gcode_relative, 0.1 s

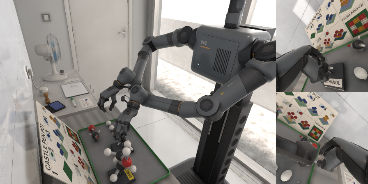R 562 -285 917, 12 3 -99, 99 -9 12, 19, tips 17 30 123, 25 65 124, 6 66 124, -14 43 57. L 570 -75 892, 20 24 -95, -83 -48 -29, 52, tips 17 -13 123, 27 -81 125, 6 -81 125, -13 -40 67. Base. Camera 838 536 1481, -44 -76 -47, -87 49 2

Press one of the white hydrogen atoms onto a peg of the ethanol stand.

T1 G91 G1 X0.0 Y0.0 Z0.0 A0.0 B0.0 C0.0 S3.8
